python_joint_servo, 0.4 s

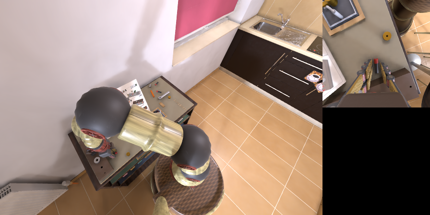R joints -48 17 35 104 -1 24 148, 353 357 35, 1 0 -100, -99 16 -1, 27. Torso joints 253. Base. Camera 36 163 901, 47 -27 -84, -49 -87 0
arm.servo_j([-0.838, 0.289, 0.618, 1.808, -0.011, 0.417, 2.580])
arm.gripper.move(0.027)
torso.move(0.253)
base.move(0.000, 0.000, 0.000)

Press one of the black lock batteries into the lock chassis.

arm.servo_j([-0.837, 0.290, 0.616, 1.806, -0.011, 0.420, 2.578])
arm.gripper.move(0.009)
